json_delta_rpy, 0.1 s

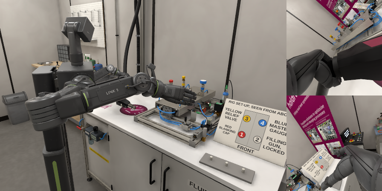R 455 -408 404, 67 60 -43, 67 -74 0, 81, tips 13 -10 103, 18 89 104, 3 90 105, -11 90 102, -24 88 86. L 435 548 192, 41 6 -91, -88 29 -38, 14, tips 10 -13 102, 18 -39 104, 3 -39 105, -10 -50 102, -23 -54 91. Base. Camera 108 -1067 650, 26 91 -33, 96 -27 0

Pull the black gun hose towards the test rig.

{"left": {"position": {"x": 8.4, "y": -4.6, "z": 0.7}, "rotation": {"roll": -0.3, "pitch": 0.3, "yaw": -1.0}, "grip": 0.00}, "base": {"forward": 2.1, "left": -3.9, "turn_left": 1.2}}
